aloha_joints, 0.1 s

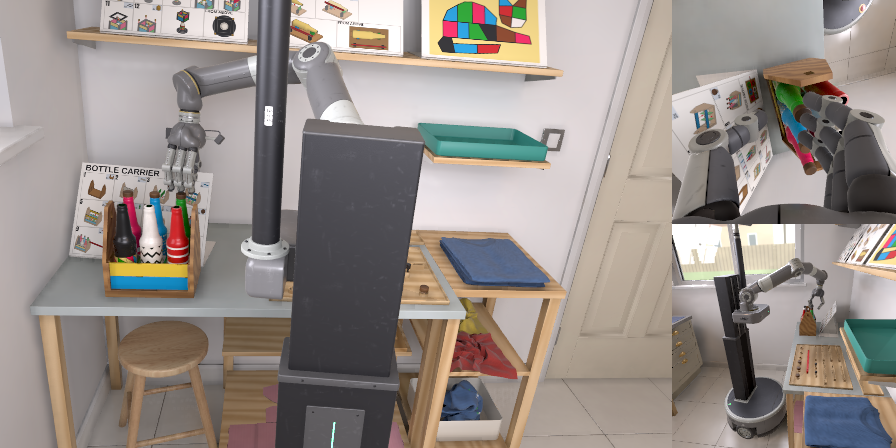R joints -11 60 59 74 -68 89 -131, 505 458 292, -16 3 -99, -98 13 16, 44, tips 0 -35 176, 30 33 178, 0 33 178, -30 33 178. Torso joints 845. Base. Camera -971 51 814, 92 -2 -38, 1 -100 9
[-0.191, 1.049, 1.032, 1.294, -1.180, 1.555, -2.281, 0.29, 0.000, -0.035, 0.176, 0.030, 0.033, 0.178, 0.000, 0.033, 0.178, -0.030, 0.033, 0.178, 0.845, 0.000, 0.000, 0.000]

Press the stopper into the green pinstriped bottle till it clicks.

[-0.197, 1.067, 1.021, 1.291, -1.184, 1.536, -2.273, 0.29, 0.000, -0.035, 0.176, 0.030, 0.033, 0.178, 0.000, 0.033, 0.178, -0.030, 0.033, 0.178, 0.845, 0.000, 0.000, 0.000]
